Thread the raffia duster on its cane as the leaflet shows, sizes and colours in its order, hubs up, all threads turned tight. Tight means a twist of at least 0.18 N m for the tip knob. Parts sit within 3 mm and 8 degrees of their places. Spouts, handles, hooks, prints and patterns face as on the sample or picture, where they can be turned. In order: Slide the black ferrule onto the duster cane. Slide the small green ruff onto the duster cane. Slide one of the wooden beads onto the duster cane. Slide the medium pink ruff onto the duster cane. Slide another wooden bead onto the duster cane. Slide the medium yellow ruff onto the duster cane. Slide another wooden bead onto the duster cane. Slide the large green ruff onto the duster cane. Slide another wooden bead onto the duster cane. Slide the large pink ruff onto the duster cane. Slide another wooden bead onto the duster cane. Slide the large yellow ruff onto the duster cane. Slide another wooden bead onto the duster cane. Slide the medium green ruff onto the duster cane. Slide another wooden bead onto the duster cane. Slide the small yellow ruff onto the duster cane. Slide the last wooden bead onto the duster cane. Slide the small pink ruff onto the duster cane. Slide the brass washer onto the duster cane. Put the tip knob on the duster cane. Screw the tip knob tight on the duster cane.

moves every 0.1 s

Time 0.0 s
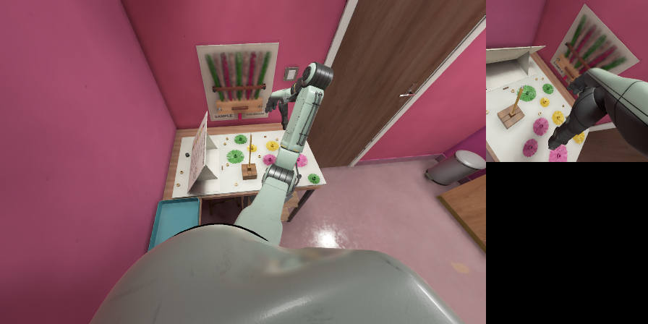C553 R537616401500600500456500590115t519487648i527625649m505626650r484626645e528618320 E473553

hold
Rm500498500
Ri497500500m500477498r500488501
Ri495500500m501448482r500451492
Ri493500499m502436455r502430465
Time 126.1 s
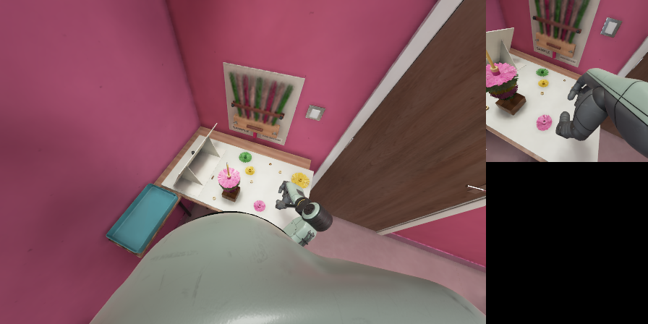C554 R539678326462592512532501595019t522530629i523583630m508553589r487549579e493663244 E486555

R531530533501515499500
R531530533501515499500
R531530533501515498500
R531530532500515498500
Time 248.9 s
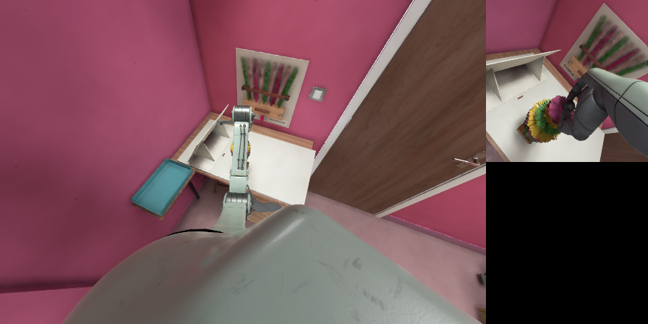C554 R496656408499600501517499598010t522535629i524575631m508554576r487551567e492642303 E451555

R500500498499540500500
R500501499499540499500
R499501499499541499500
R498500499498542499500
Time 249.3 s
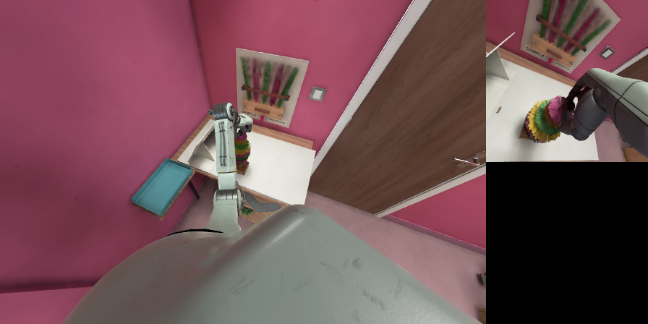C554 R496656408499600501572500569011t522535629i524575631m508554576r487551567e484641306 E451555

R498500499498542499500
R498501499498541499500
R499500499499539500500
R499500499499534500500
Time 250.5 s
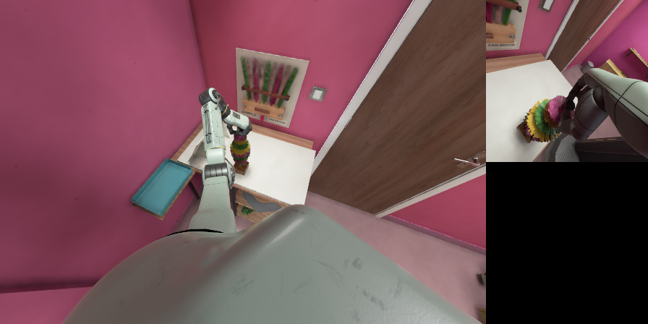C554 R495656407501600500600499497010t522535629i524575631m508554576r487551567e476623322 E451555

Rt500503499i500496499
Rt499500500i500499500
Rt500499500i500501500
Rt500499500
Rt500499500i500501500
Rt500498500i500501500
Rt500494502i499506500m500500501r500500501
Rt500494500i499507499m500499506r500498506
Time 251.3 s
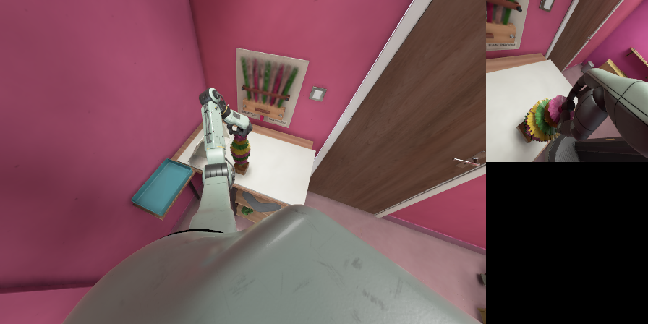C554 R495656407500600500600500497016t522532629i523579631m508554576r487551567e476623322 E451555

Rt500497499i499505499m500500507
Rt500501499m500500507r500499506
R500500500500494500500m500500506r500499507
R500500500500484500500m500499505
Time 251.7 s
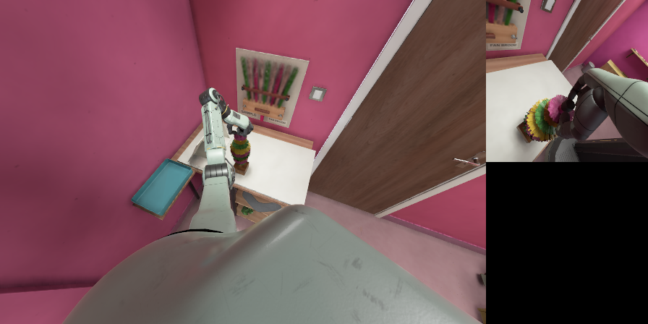C554 R495656407500600500600500501020t522529629i523584630m508554585r487549575e476624321 E451555

R501500500500474500500m499499505r500499504
R501499500501465500500r500500502
R501500500501461500500
R502500500500459500500
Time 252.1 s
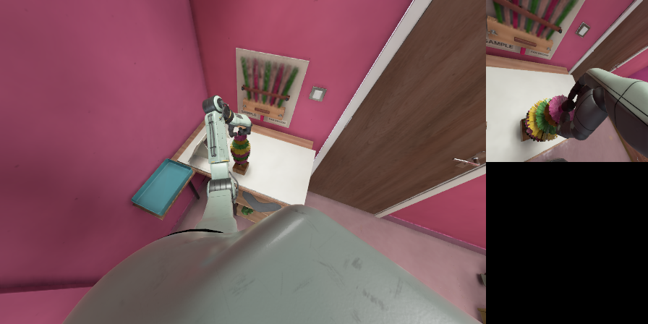C554 R496656407501600500588500548019t522530629i523584630m507553590r487548580e480635311 E451555

R501500501500458501500
R501500502500459501500
R500500502501460501500
R500500501501460501500
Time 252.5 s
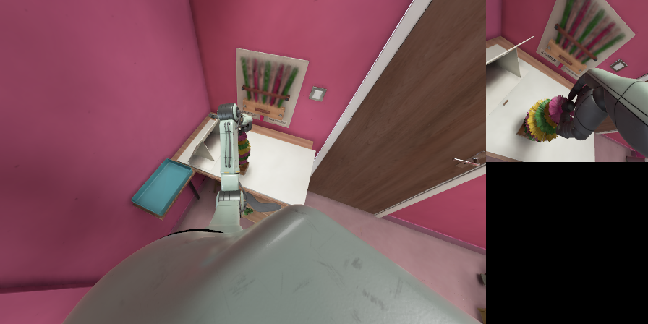C554 R496656408501600499549500587019t522530629i523584630m507553590r487548580e487642304 E451555

R500500500500460501500
R500501501500460501500
R500500502500460501500
R500500501500460501500
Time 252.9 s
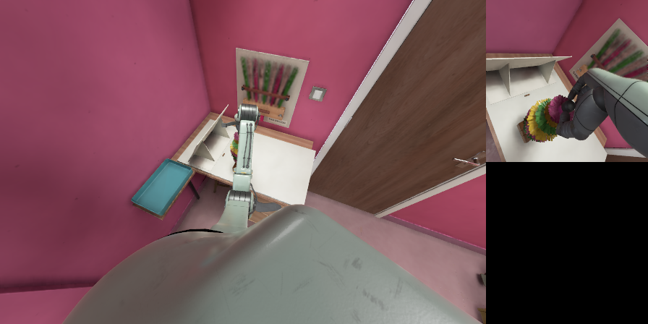C554 R496656408501600500481500598019t522530629i523584630m507553590r487548580e496641305 E451555

R500500501500460501500
R499500501499460501500
R499499501499460501500
R499500501499461501500
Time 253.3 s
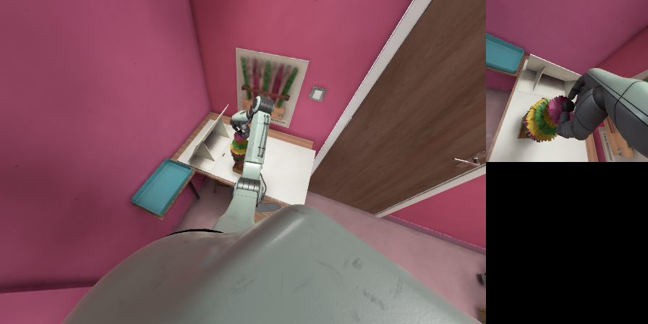C554 R495656409501600501433500574019t522530629i523584630m507553590r487548580e503632314 E451555

R499500500499463501500
R499499500499466501500
R499499499500470501500
R498499499500472501500
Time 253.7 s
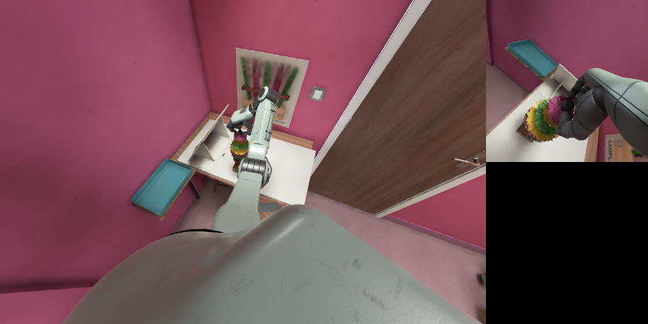C554 R495656409500600500403500523019t522530629i523584630m507553590r487548580e507617325 E451555

R499499500500475500500t500503500i500497501
R499499500500478499500t500504500i500495501
R499500500500481500500t500504500
R500499500500488500500i501494500
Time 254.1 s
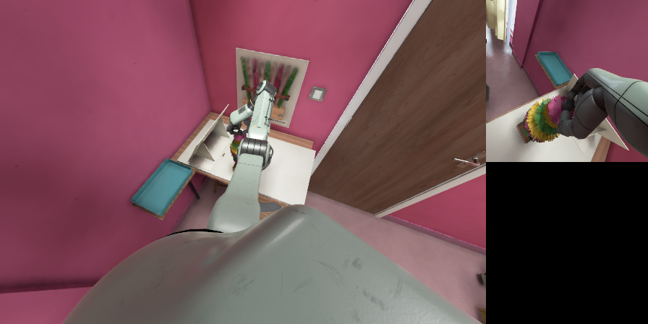C554 R494657409499600500401499488014t522533629i523580631m507553590r487548580e507601333 E451555

R500499499500497500500i501495499
R500500499500508500500t500502499
R501500500500516499500t500499499
R501500500500520500500t501501498i501496498m500500498r500500498
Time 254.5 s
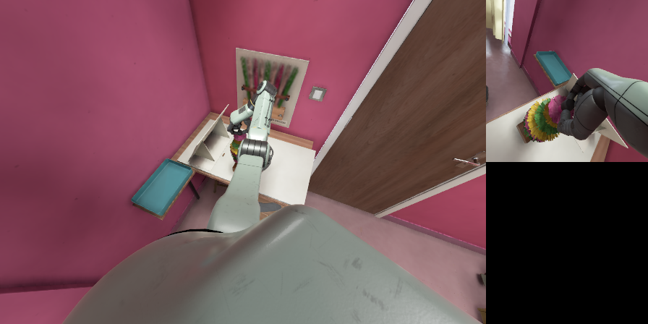C554 R495656409500600500400500497011t522534629i524576631m507553590r487548580e507606331 E451555

R500500499500523501500t501505498i501494497m501500496r500500496
R501500499500526500500t501506498
R501499500500527500500t501507498i501493498m500500496r500500496
R500499500500531500500m500500496r500500497
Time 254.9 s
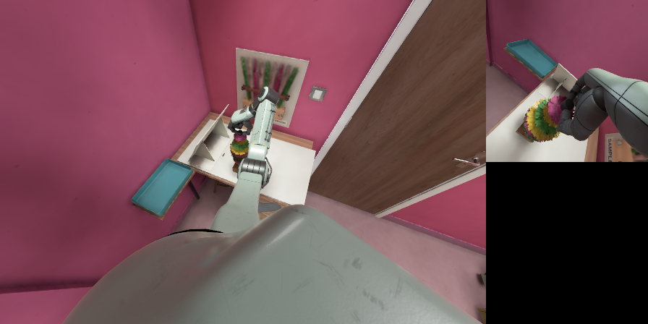C554 R495656409500600500406500535010t522535628i524575630m508553585r487548575e506621322 E451555

R500500499500535500500m500500496r500500497
R501500499500537500500t501507497m500500496r500501497
R501500499500539500500
R500500499500540499500m500500496r500501497
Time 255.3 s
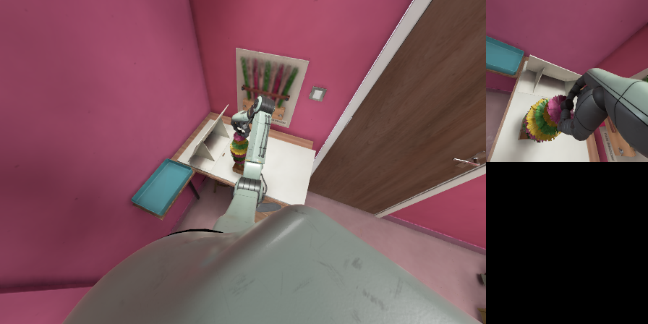C554 R495656409499600500434500575009t522535629i524575631m508553581r487549572e502635311 E451555

R500500499500540499500
R500500499500540500500i501492497m500501497r500501497
R500500498500540499500
R500500499499540499500
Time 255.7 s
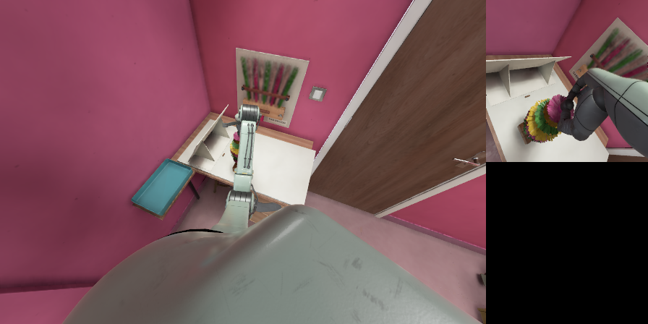C554 R496656408499600501497499600010t522535629i524575631m508554577r487550568e494642304 E451555

R500500499499541499500t501506498m500500499r500501499
R499500499499541499500
R499500499499540499500
R499501499499540499500t501505497i501493497
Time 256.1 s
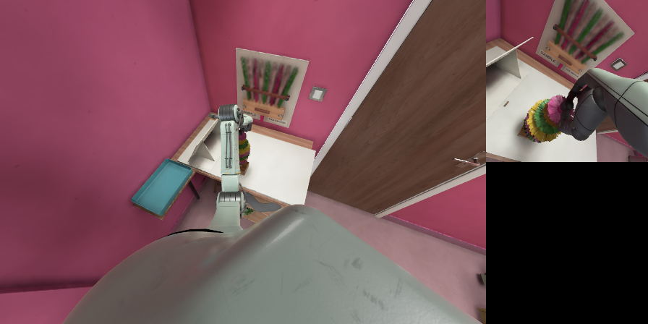C554 R496656408499600501550500587010t522535629i524575631m508554576r487551567e486641305 E451555

R499501499499541499500i501494497
R498500499499542499500t501505498
R498500499498541499500
R498500500498539500500t501506497i501493497
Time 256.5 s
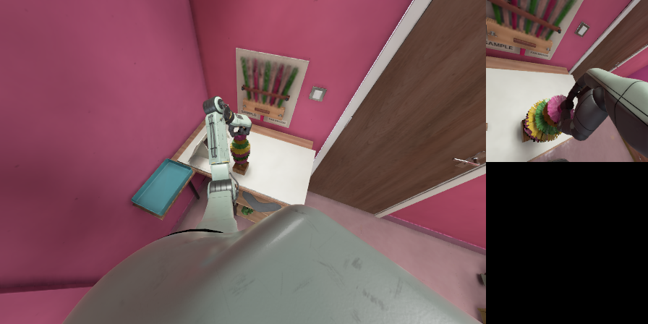C554 R496656407500600501594500534010t523535629i524575631m508554576r487551567e478633314 E451555

R498500500498533500500
R499500499498525499500
R499500499499513500500
hold
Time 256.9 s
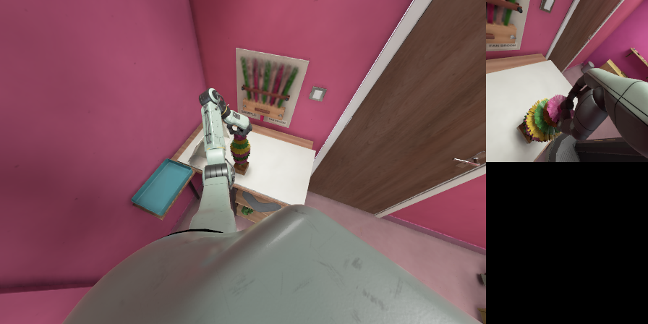C554 R495657407500600500600500497010t523535628i524575630m508554576r487551567e476623322 E451555

R500499499
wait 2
R500500500500500500500t500506498
Rt500503499i500497499
R500499500t500499500i500500501
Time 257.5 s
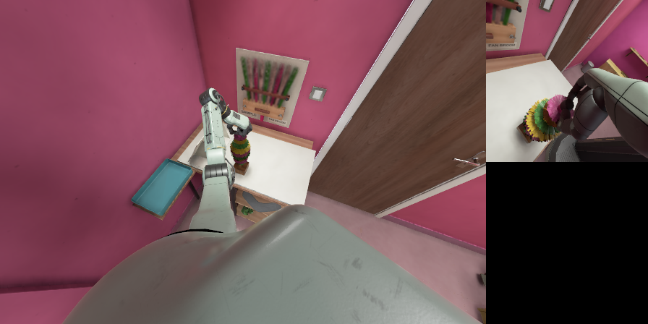C554 R495656407500600500600500497010t523535629i524575631m508554576r487551567e476623322 E451555

Ri500501500
hold
Rt500499499i500501499
Rt500498500i500502500
Rt500494500i499507500m500499502r500499502
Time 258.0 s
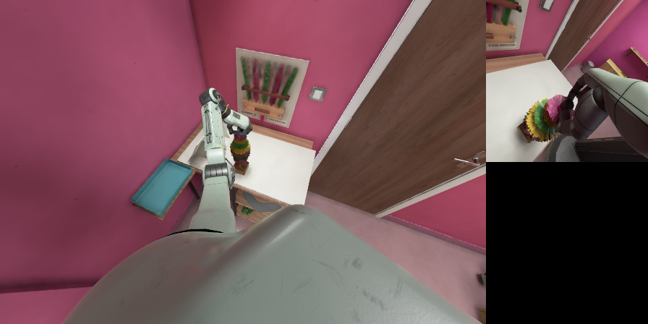C554 R495656407500600500600500497013t523533629i524577631m508554576r487551567e476623322 E451555

Rt500494500m500499507r500498506
Rt499497500m500498509r500499506
Rt500501500i500501500m500499509r500499507
R500500500500492500500t500502500m500500507r500499506
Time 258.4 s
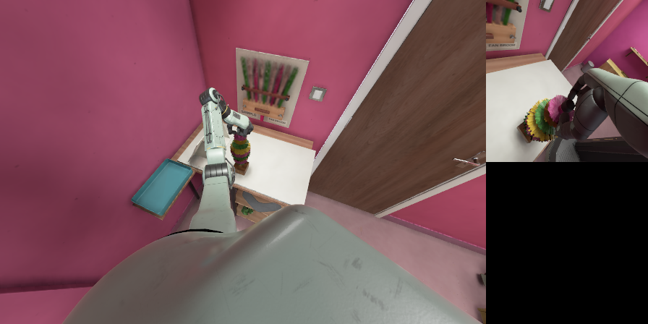C554 R495656407500600500600500497020t522528629i523583631m508552583r487550573e476623322 E451555

R500500500500481500500t500501500r500499505
R501500499500472500500
R501500500500464500500
R501500500500460500500r500500501
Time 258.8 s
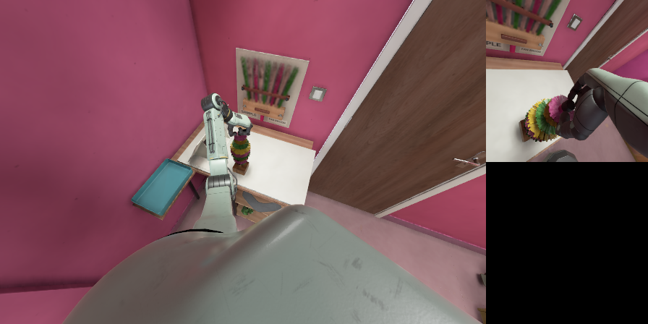C554 R495656407500600500595500530019t523529629i523583631m508552589r487549579e479633314 E451555

R501500501501459500500m500500501
R501500501501459501500
R501501501500459501500
R501500501500460500500
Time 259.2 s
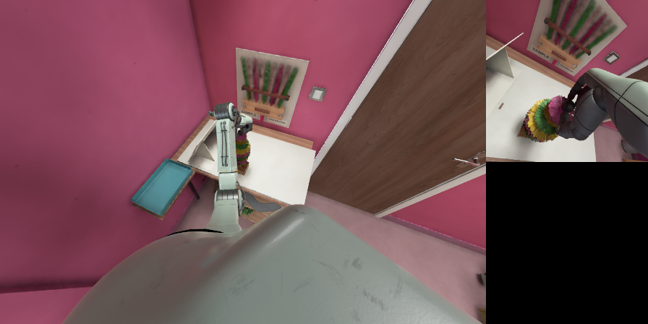C554 R496656408500600500553500585019t522529629i523583631m508552590r487549580e486641305 E451555

R500500501500460500500
R500500501500460501500
R500501501500460502500
R500500502500460502500
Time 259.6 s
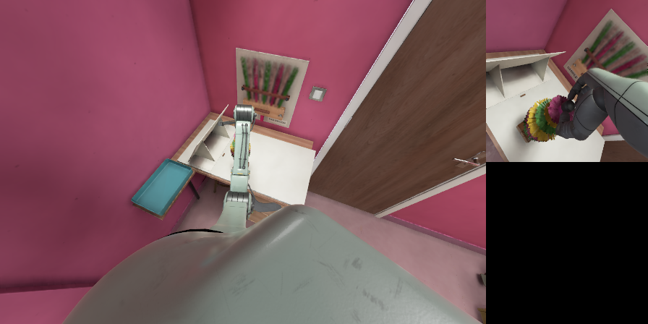C554 R496656408501600500501500600019t522529629i523583631m508552590r487549580e494642304 E451555

R500500502500460501500
R499500501500460501500
R499500500499460501500
R499500501499460501500
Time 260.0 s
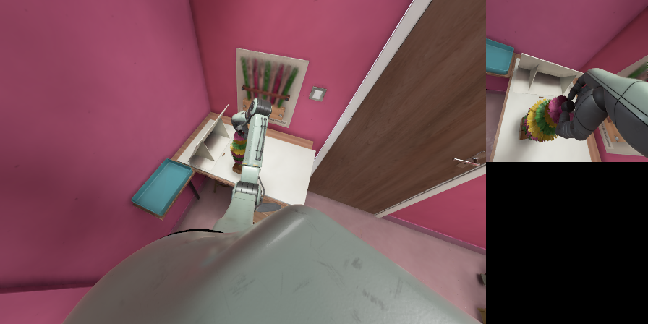C554 R495656409501600500437500578019t522529629i523583631m508552590r487549580e502634311 E451555

R499500501499461501500
R499499500499463501500
R499499499499467501500
R499499499500471501500
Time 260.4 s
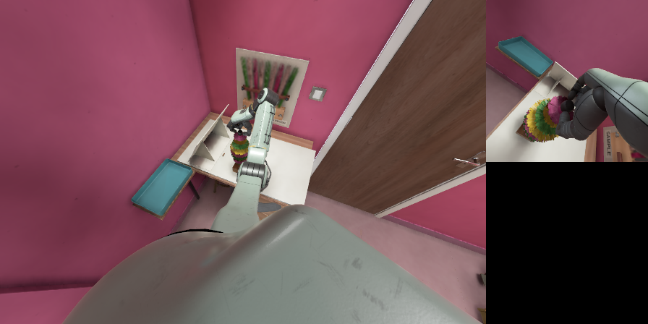C554 R495656409500600500407500537019t522529629i523583631m508552590r487549580e506620323 E451555

R499499500500473500500t500501500i500499500
R499499500500475500500t500504500i500495500
R499499500500478500500t500505500i500495500
R499500500500482500500i501495500
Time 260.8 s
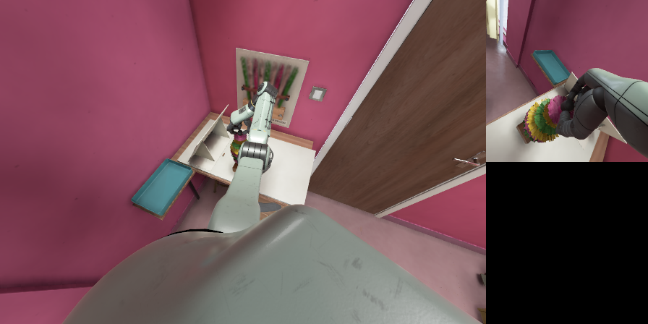C554 R495657409500600500400500497016t523531629i523580631m508552590r487549580e507604332 E451555

R499499499500490500500i501495500
R500499499500499499500t500501500
R501500500500509499500t500497500i500499500
R501500500500517500500t500501498i500498498m500500499r500500499
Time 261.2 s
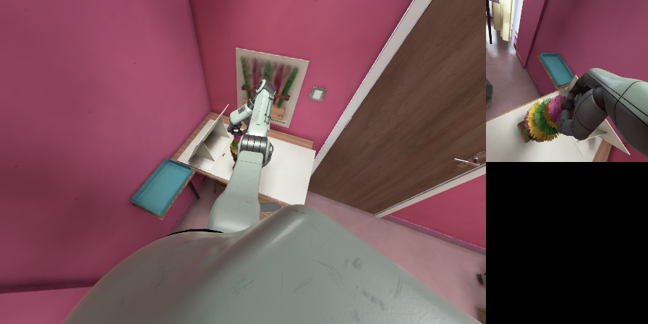C554 R494656409500600500401500487011t522534629i524576631m508552590r487549580e507602333 E451555

R501500499500521501500t500505497i500495497m500500496r500500496
R500500499500524500500t501507498i501494497
R500499500500526500500m500500496r500500496
R500499500500528500500t501506498i501492497m500500496r500500497
